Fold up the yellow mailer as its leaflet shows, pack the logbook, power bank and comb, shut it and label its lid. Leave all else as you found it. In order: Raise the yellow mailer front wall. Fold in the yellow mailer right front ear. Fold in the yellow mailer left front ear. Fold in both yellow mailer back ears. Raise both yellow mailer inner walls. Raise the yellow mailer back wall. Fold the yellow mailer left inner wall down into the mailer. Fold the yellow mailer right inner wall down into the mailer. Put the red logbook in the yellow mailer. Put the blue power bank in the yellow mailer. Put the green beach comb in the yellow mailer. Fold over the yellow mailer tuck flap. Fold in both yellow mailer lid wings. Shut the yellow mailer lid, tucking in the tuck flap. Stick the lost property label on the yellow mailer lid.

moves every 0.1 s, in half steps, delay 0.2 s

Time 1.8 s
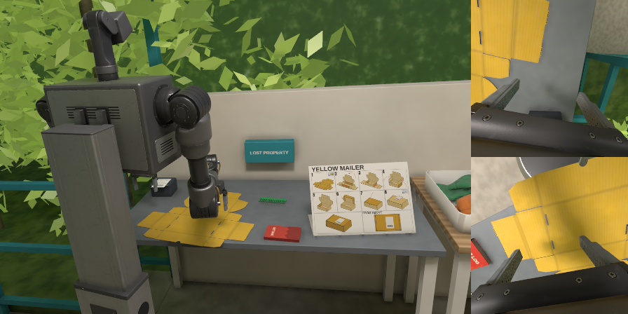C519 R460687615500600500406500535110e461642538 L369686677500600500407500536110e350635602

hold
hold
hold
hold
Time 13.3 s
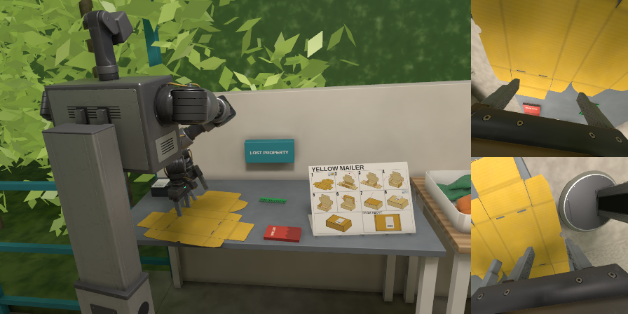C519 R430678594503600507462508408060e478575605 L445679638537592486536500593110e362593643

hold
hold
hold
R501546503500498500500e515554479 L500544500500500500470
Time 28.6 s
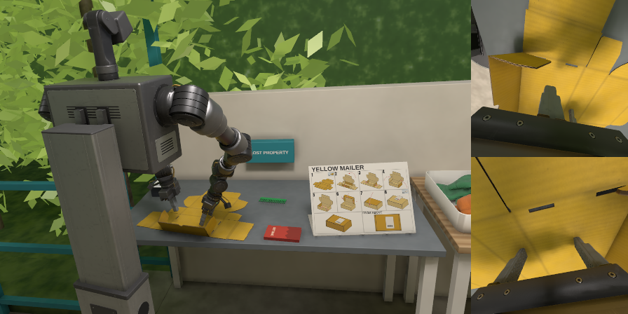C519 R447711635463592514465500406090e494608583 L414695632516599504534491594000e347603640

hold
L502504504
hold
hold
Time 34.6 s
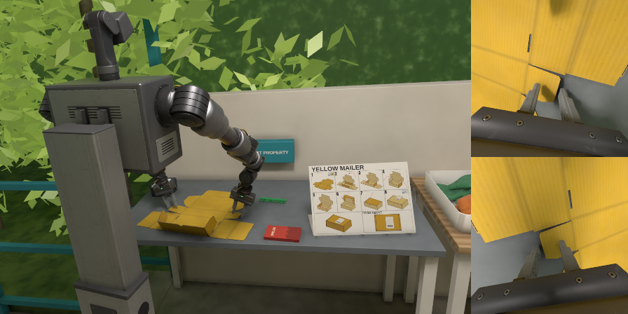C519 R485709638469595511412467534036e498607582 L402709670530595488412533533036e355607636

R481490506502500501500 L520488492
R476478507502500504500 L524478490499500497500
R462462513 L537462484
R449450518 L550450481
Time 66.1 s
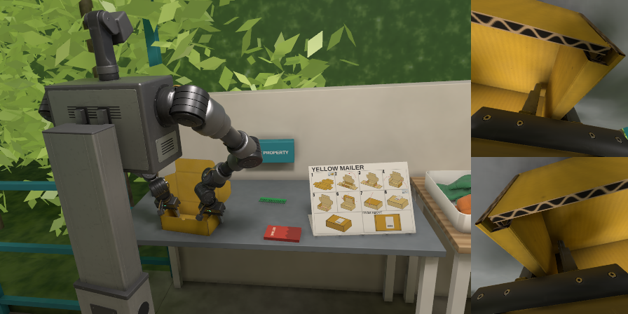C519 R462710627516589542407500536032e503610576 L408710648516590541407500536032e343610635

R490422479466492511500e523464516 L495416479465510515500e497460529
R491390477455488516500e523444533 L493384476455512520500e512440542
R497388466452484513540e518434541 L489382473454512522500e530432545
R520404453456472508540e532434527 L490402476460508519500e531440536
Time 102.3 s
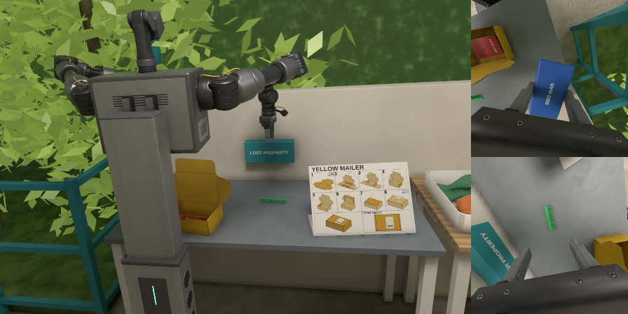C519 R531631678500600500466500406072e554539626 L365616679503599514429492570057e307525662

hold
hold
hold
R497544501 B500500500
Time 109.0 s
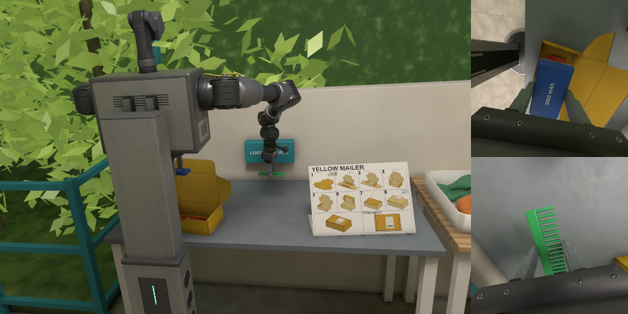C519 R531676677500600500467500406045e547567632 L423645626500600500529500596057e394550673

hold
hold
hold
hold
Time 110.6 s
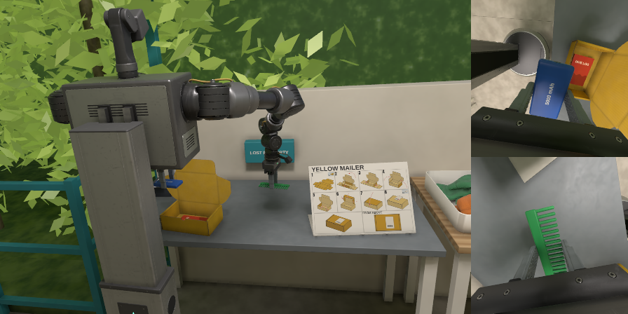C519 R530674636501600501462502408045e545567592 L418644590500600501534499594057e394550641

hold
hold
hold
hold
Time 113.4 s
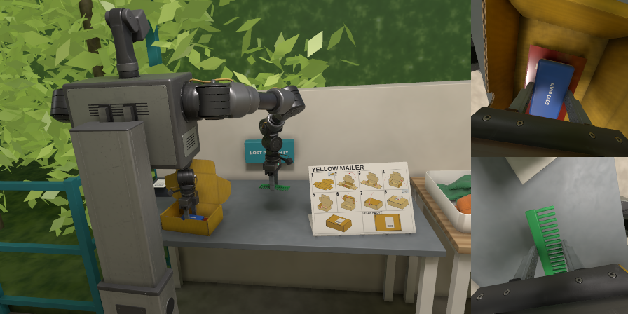C519 R531676636500600500462500408045e544567590 L431707629500600500535500594057e386596630

L500502500
hold
hold
hold
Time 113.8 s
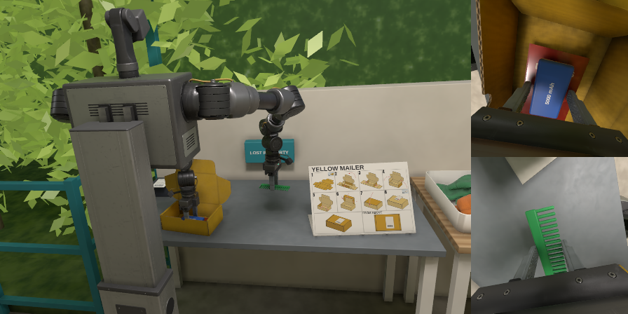C519 R531676636500600500462500408045e544567590 L431708628500600500535500594069e386597630

hold
hold
hold
L500498500
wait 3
R467496470 L498456499
R431494441 L498412499
R409492421 L499382497
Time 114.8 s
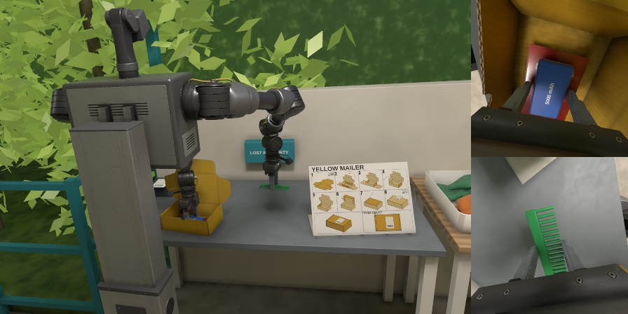C519 R531676636500600500462500408045e544567590 L431708628500600500535500594069e386597630

R409494421 L493388485e479428541
R408496422 L480400465500498500500e476436535
R408498425499498502500 L465414449500494500500
R401496432e475512522 L442422465500482500500
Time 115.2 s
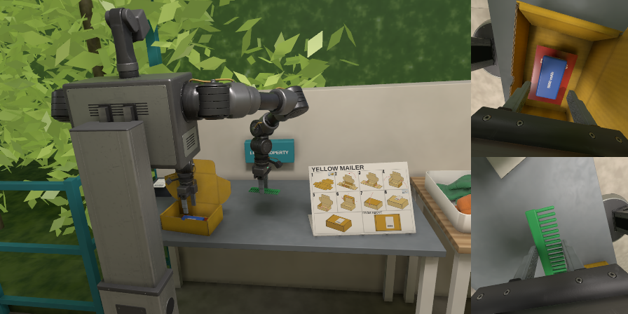C519 R516674624501600501462501408045e548568587 L431689627500600501535499594069e382585638

R396494443 L423428499501468498500
R390494459 L411430524504460498500
R384494471498498499500 L407434533504458498500
R382494477 L409434534504458498500
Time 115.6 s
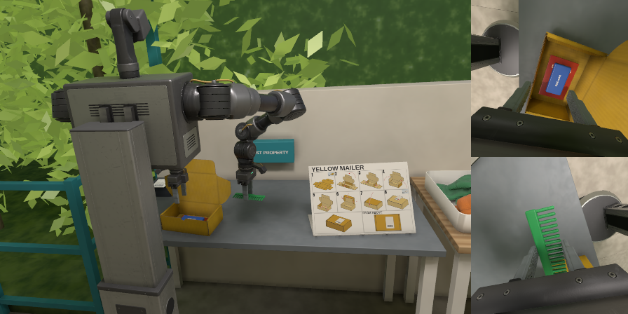C519 R497674611500600501462501407045e544570590 L421674622501600502524498597069e372576644

R384494479e403516560 L411436534504458498500e405444515
R385494477e399516555 L413432535504456498500e410426511
R384494474500498500500e393516550 L411432534504456498500e412414508
R383492473e390518544 L411434534505458496500e406424496
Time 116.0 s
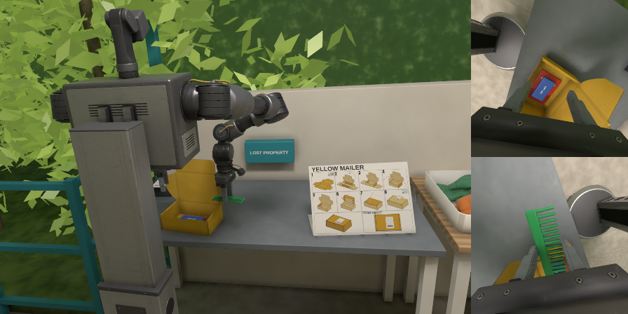C519 R475673606501600500463500407045e528575601 L404661628502600505496495600069e353567648

R383492476e385510540 L410434533503458495500e396436485
R383492487500498500500e375488541 L410434536503458495500
R386492500e375480533 L410434536503458495500
R407490509 L411434534503458495500
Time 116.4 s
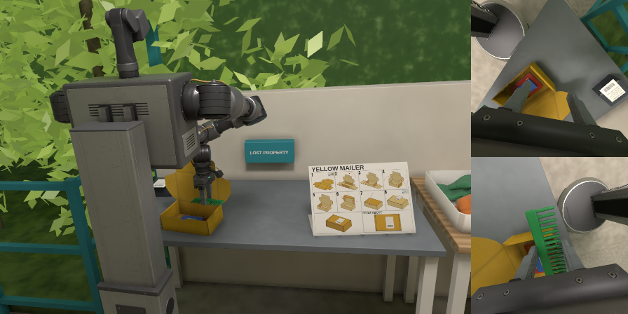C519 R452671601500600500464500407045e506578611 L387648635503600509467492594069e334552648

R434494508 L415436532503458495500
R468496507 L433446527502466497500
R489498502 L453462519503476499500
L476480510
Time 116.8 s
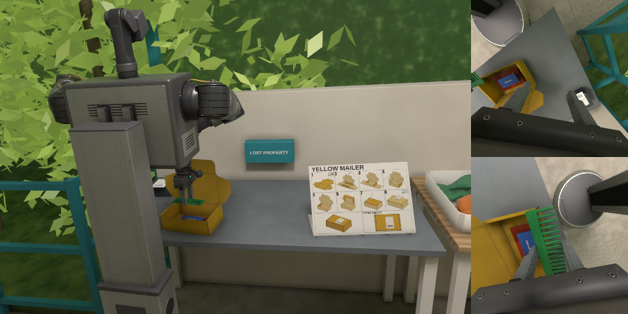C519 R434670602501600500465500406045e487575615 L369635642504599512442492581069e312542640

L492492504502496501500
hold
hold
hold
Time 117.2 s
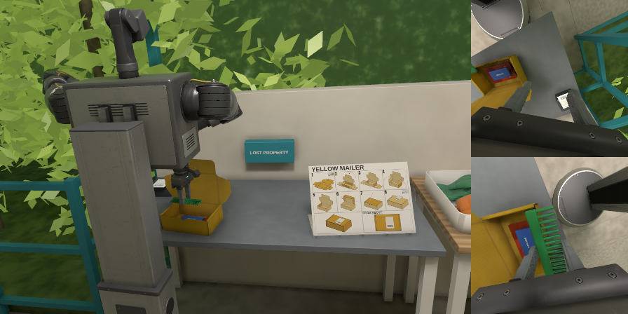C519 R432670602500600500465500406045e485575615 L363630645503599514433492574069e305539636

hold
hold
R503498499
hold
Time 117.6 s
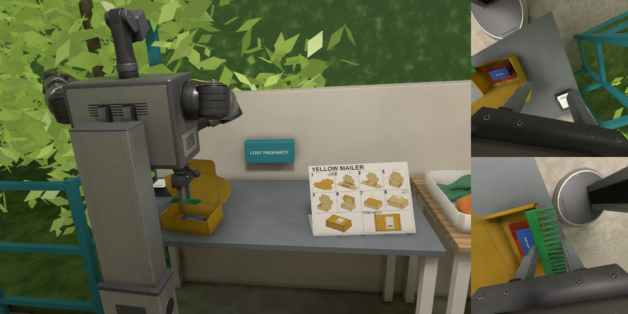C519 R432670603500600500465500406045e485575615 L363630645503599514433492574069e305539636

hold
hold
R479508464
R460516431500498500500
R452526428
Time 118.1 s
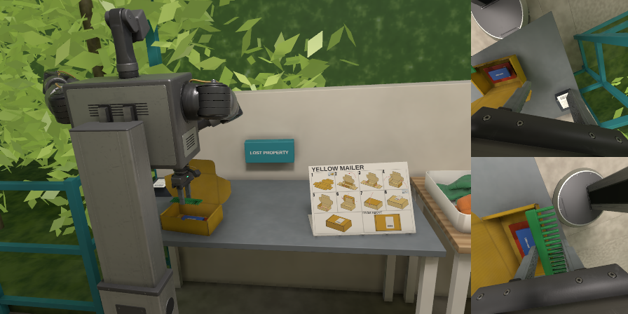C519 R432670603500600500465500406045e485575615 L363630645503599514433492574069e305539636

R462530464 L498500499
R486530524
R509524576499500502500e522494503
R523520608e536482508
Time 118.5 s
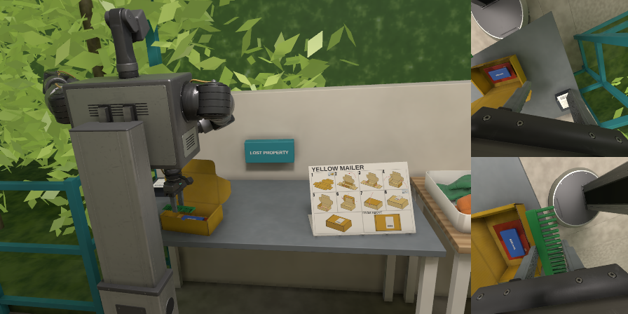C519 R425674592501600500466501406045e476582614 L363630645503599514433492574069e305539636

R527520613e530482506
R525520609
R523524605
R517546589
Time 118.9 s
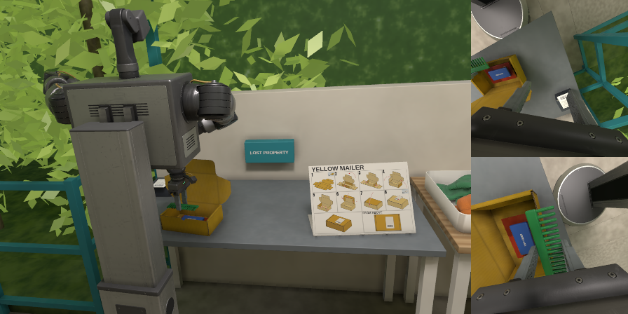C519 R428679609500600499466499406045e480580614 L363630645503599514433492574069e305539636

R513572567
R508596537
R505602513e472578466
R501580498
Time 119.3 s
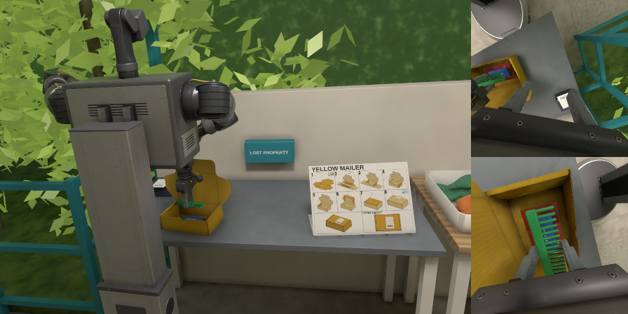C519 R431687627500600499466499406045e480583613 L363630645503599514433492574069e305539636

R501548496
R498524499
R498516499e498518489
Re501516491
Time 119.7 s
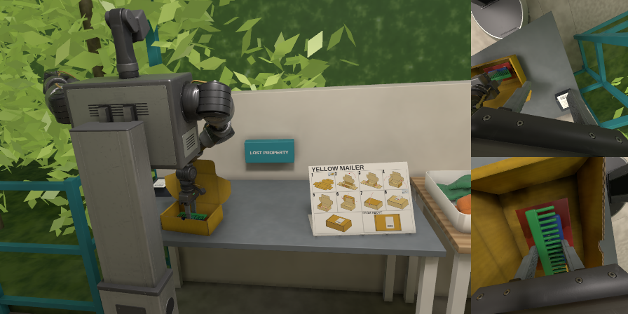C519 R432702629500600500466500406045e475594608 L363630645503599514433492574069e305539636

R501506498500500500512
hold
hold
hold
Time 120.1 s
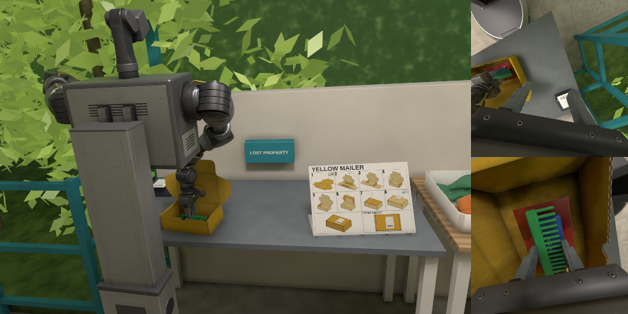C519 R432705629500600500466500406047e475597607 L363630645503599514433492574069e305539636

hold
hold
R500454500 L524512514496522495461
R498408496 L550526529494544491500
R494380484 L566534538491558489500e526526518
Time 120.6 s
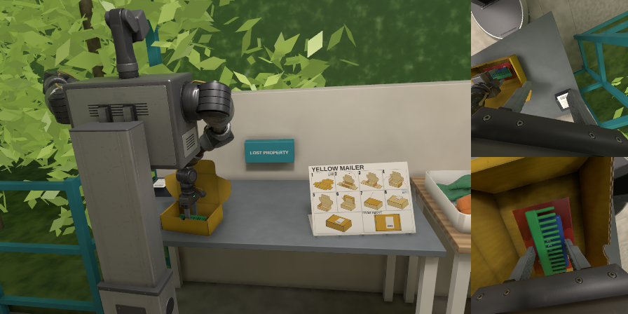C519 R432705629500600500466500406057e475597606 L363630645503599514434492574069e305539636

R489388463500500500460 L569536540492560487500e532524520
R484392453500500500460 L568534539493560485500
R483392454500500500460e512434525 L566534535496560485500
R494388481499500502460e511410530 L566534535497560483500
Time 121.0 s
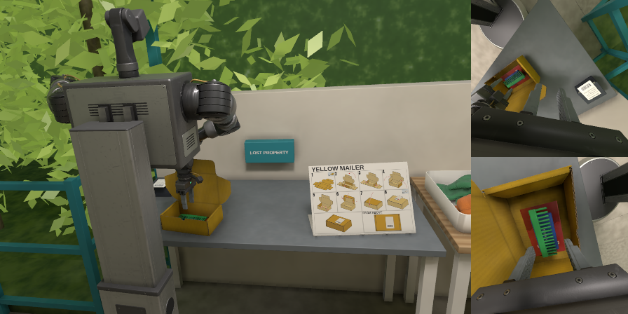C519 R430684624500600501466500406057e482587611 L375637652514599504465501594030e310544639

R509386511499500504463e521384529 L564534537500560483500
R527390542500500507500e542388519 L565536540501558481500
R537396559502500511500e559406509 L566534538501556481500
R541404567504500512500 L553528529501546484500
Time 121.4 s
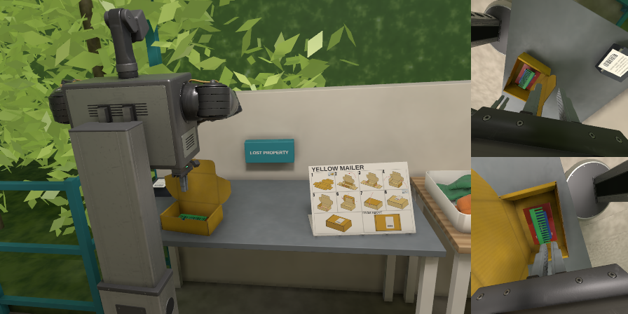C519 R430662622498600501466500406001e486571616 L388643659524597494505505600030e318550643

R542406570504500512500 L540516520501534488500
R539404568504498512500 L518508510500518493500
R535406565504500512500 L505502503
R528424555503500509500
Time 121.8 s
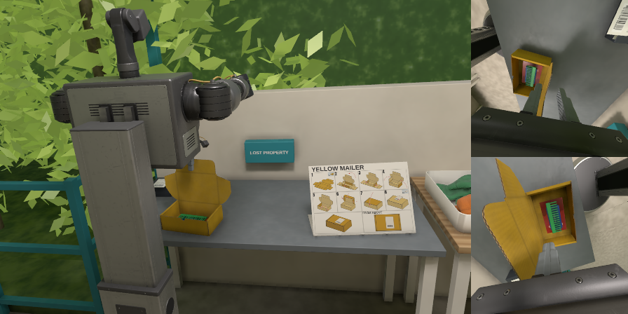C519 R438643635490599504465500406000e498555617 L398648665531594486534503594030e327554646

R521446541503500507500
R513472521
R506488509
hold
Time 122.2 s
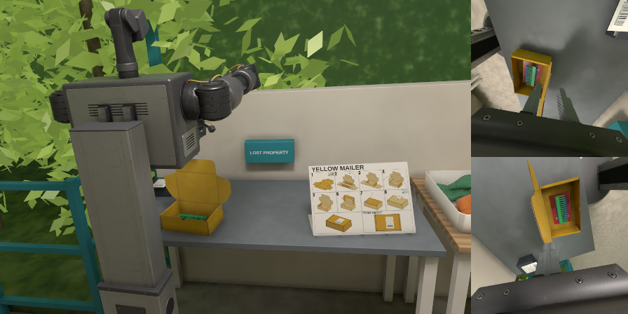C519 R443630645484599506466500406000e506546615 L398648665532594486535503594030e328554646

hold
hold
hold
hold
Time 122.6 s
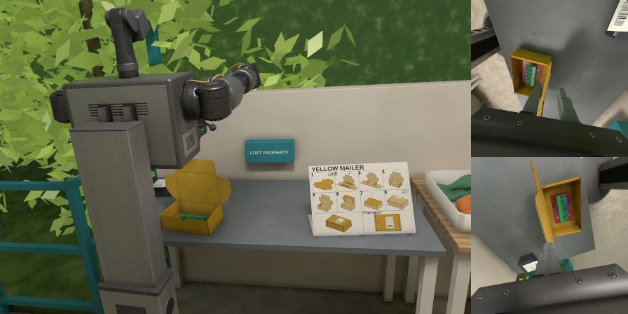C519 R443629645484598506466500406000e507545615 L398648665532594486535503594030e328554646

R498502499
hold
hold
hold
R495506514 L509528494502500501500
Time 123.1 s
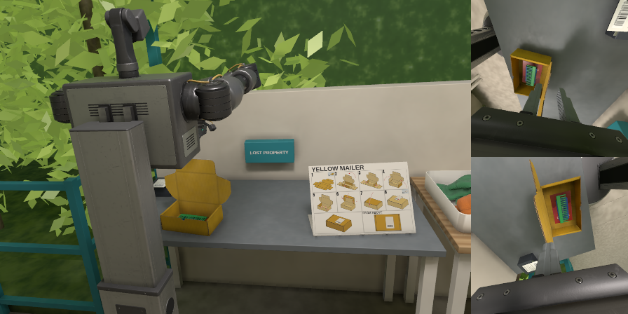C519 R443629645484598506466500406000e507545615 L398648665531594486535503594030e328554646

R488512528 L518556488
R483516539 L525576485502500501500
R483518539 L524572490
R486524534 L518560491
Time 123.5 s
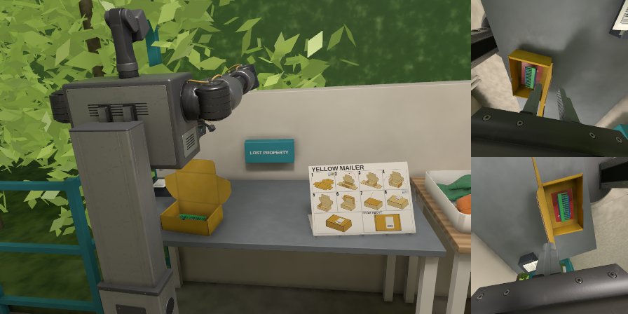C519 R442631649483598506466500406000e505546615 L400655663531594486535502594030e330558646

R489530524 L515542493501500498470
R493536510e483520503 L508520496
R496538499e491522503
R499534497e496518499
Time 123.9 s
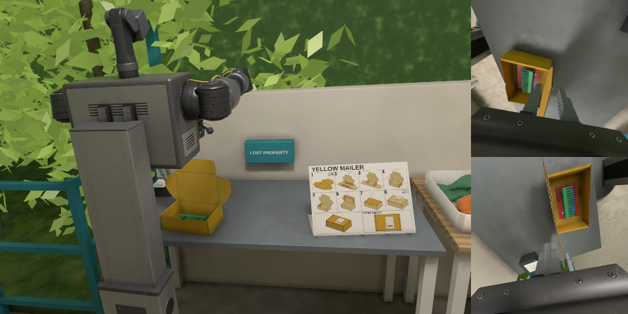C519 R439636655484599505466499406000e498549617 L403666662531594487535502594030e335566646

R498524496
R495512489503500499500
R492502480
R488496475506502499500
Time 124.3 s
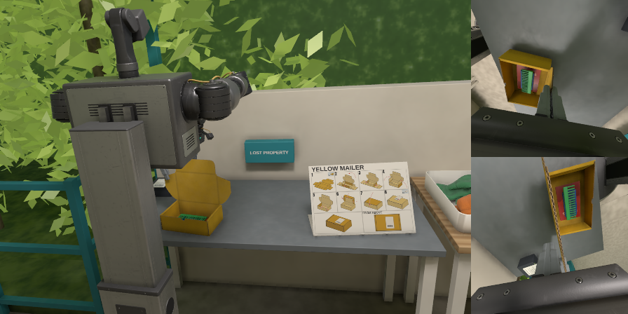C519 R439642654484598506466500406000e497552617 L403666662531594487535501594002e335567646

R485498473507502497500
R479502466509502497500
R472510459512500496500
R470526455513500495500
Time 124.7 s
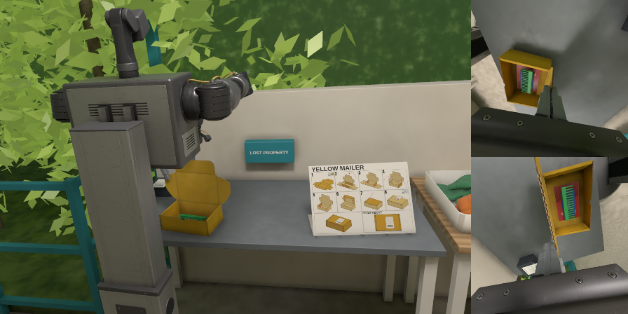C519 R437642650485598510465504406000e498553617 L403666661532594487535501594002e335567646

R474542456512500496500
R480558465509500497500
R489566473
R491574474e482548498
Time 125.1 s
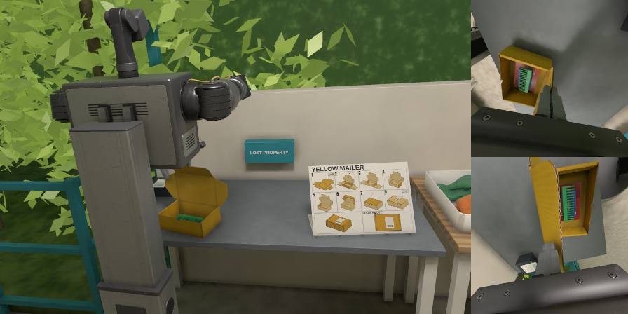C519 R432646642488598519465513407000e496555617 L403666661532594488535500594002e335567646

R493574476501500498500 Le503492502
R498566489501500498500
R506554509501500498500
R515544527
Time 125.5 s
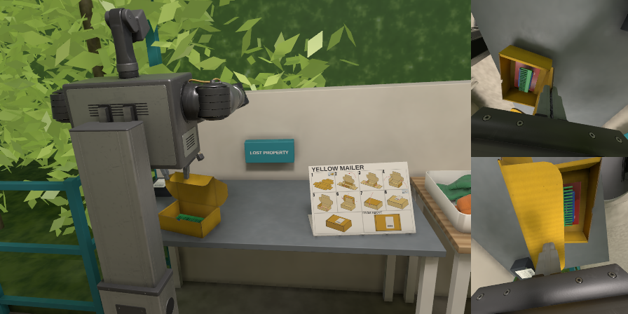C519 R430658638489597521465516408000e493564617 L403666661532594488535500593002e335567646

R519532532500500500500
R516520526
hold
R497500486
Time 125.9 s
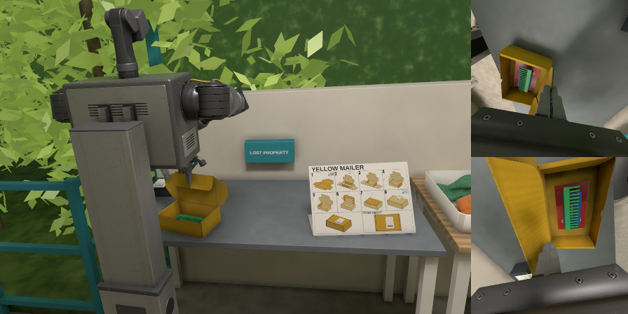C519 R432665642489597522465517408000e492569616 L403666662531594487534501594002e335566646

R488488460
R508474435500504500500
R540462421500508500540e546476497
R568454418499510502540e571466493
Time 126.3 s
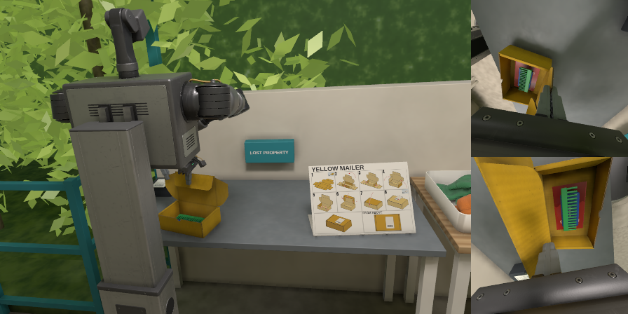C519 R431664638489597522465517408000e493570616 L403666662531594487535501594002e335566646

R581450427497510505540e581460485 L501498498500500500540
R593450442493510507540e606462473 L498496496500500500540
R600454460486514510540 L496494492501498503540
R603474488480522508540 L495492487502492508540
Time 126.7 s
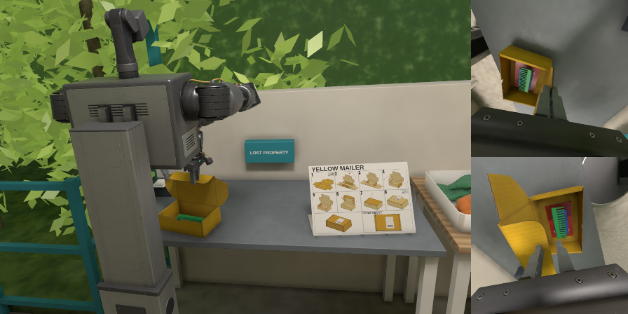C519 R443656624489597522459515410032e504564614 L403666661532594487535501594010e335566646

R600498513475530505540 L497490479503486514540
R578516527476530503540 L500488476503482517540
R554520527482524502528 L500488476502480518540
R528514516488514499500 L500488476502480518540
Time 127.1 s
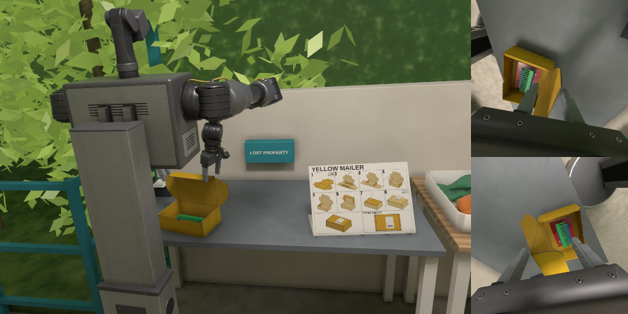C519 R463652622487598511445502417089e526560606 L403664658527596490529502596042e335565647

L498488474502482518540
R500500500 L499490477501486516540
L500492483500490510527
L501496491501494506500
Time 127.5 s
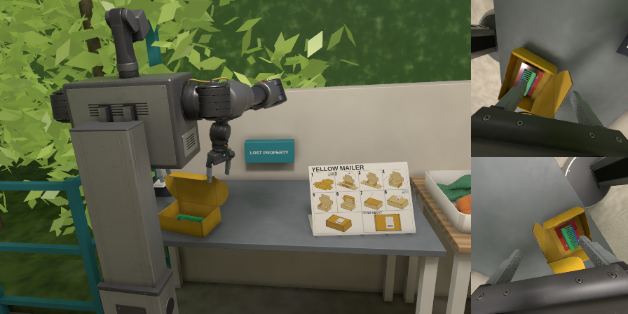C519 R468654625487599505438496422110e530561604 L402662654516599494516503599090e339563648

hold
hold
hold
hold
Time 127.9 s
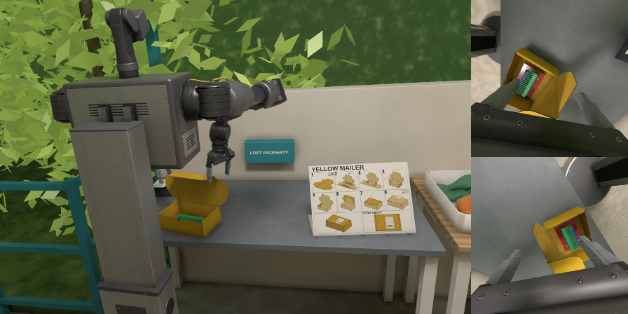C519 R468654625487599505438496422110e529561604 L402661652512599495512503599110e341562648

R482538495500506500500 L508510498498506499500
R465570491500516500489 L518520498496506499489
R459564496497532501500e459554513 L527518496494488501500
R469526510496546502478e470524511 L528506495494464501478
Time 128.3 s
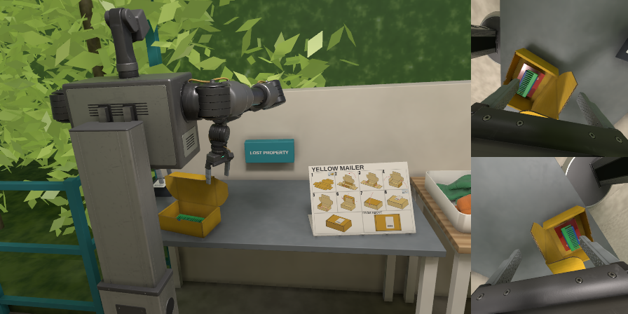C519 R466658624487599505436496423110e529562604 L403662652513599494514504599110e342562648

R480502508496550502500 L517500490496454502500
R488498492495544504487 L503498485495456504487
R494498481496538502500 L492498483495460504500
R495498479496536502484 L489498480494464501484
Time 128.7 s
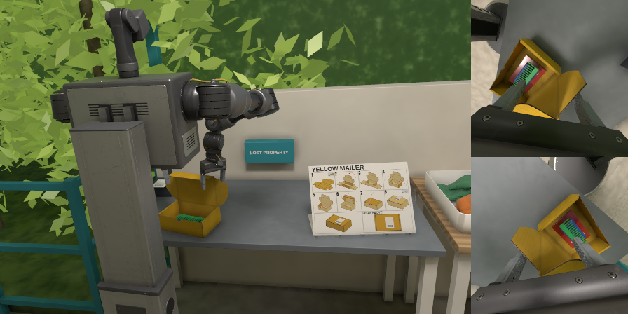C519 R460664625488599506417494445082e522569606 L407664651513599494493507599081e345565648

R487500484496526502500 L495500479497474501500
R482500488497514501489 L501502481497486501489
R476502496500502500500 L512502479499498502500
R472502502500494500504 L522502479498506499504e522498503
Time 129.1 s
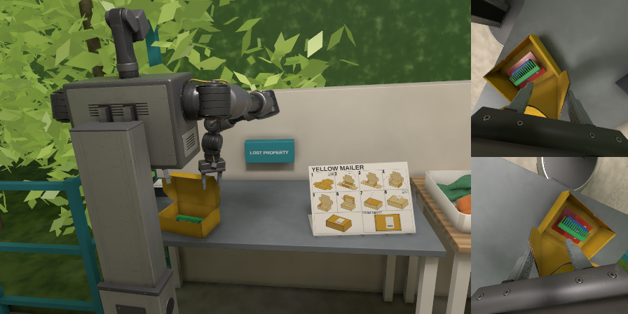C519 R459664622488599507408491463053e523572606 L406664647513599494472509596054e342567647

R464500510502488501500 L532500478501512498500
R468496512502484501517 L531498483501516498517
R510482500502478501500 L494482508501522498500
R553464486503470499500e553460483 L454464532502530497500
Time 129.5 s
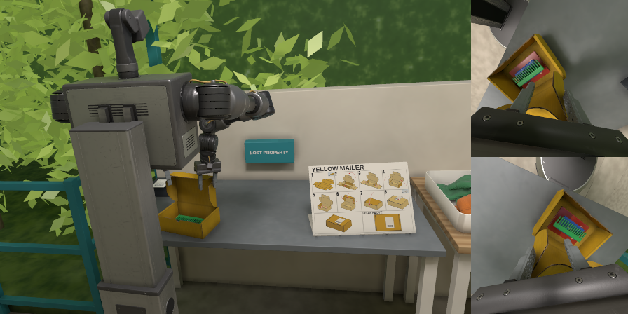C519 R454664622489599507409492459062e518573608 L409664644512599494475509597062e345567648

R563446482507456497500e564440481 L445446538505544496500
R543440486508442496500 L463440526508558496500
R524450500509436494500 L486450517512564496500
R519466508510436492500 L495466518514564497500
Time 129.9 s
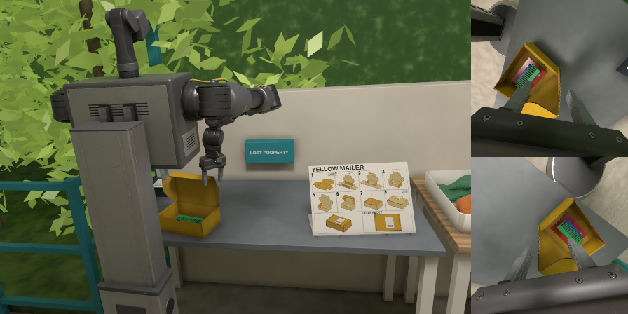C519 R462657620488599507421495439068e524566606 L403657649513599493498507600068e340562648

R513482516513438492500 L501482520515564496500
R512490518514436490500 L504488522515564496500e504474501
R512492518515436489500 L505494521518564495500
R509494516515438489500 L509494518518562495500
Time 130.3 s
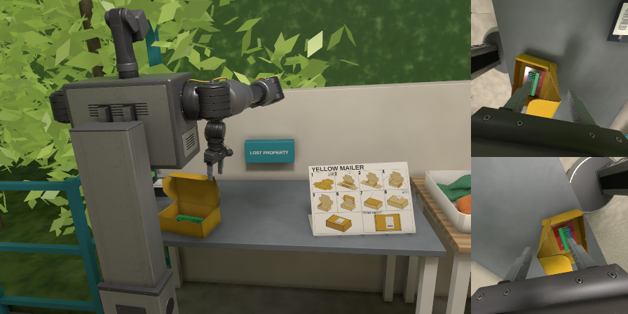C519 R465651622490599510453504412068e528559605 L402651652514599497541497591068e338554648

R510494517517438490500 L508496517518562495500
R509496518517436490500e504486498 L508494520518562495500
R511496520515436489500 L508494520519564494500
R509496518514440490500 L509496518518560495500
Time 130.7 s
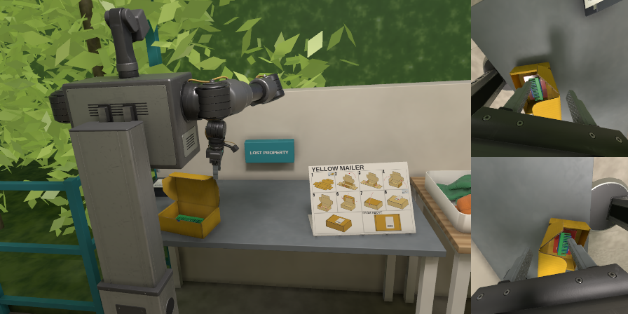C519 R467649625491598516494515401068e528556605 L403650656516599502574486566068e339551648

R507496515511450491500 L507498515515550496500
R505498511509464494500 L505498511509536497500
R504498505505480496500 L502498504506520499500
hold
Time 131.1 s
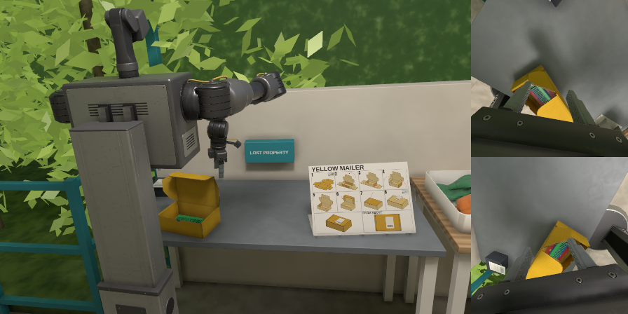C519 R469649628491597521532523408068e529554604 L405649659521598506592478532068e338549648

hold
L500500500
hold
R498514499 L498512499
R497538498e497512501 L498536496e503520499
R495560497e492544502 L497558493501498498500e504536501
